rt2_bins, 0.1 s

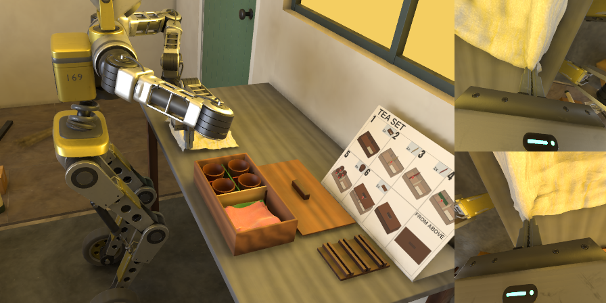R 266 -148 43, 0 1 -100, 100 4 0, 2. L 257 80 42, 0 -1 -100, -100 -5 0, 1. Base. Camera -58 -1337 803, 31 79 -53, 94 -32 7

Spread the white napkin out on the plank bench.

0 128 128 126 128 128 128 255 127 128 127 128 128 128 255 128 128 128
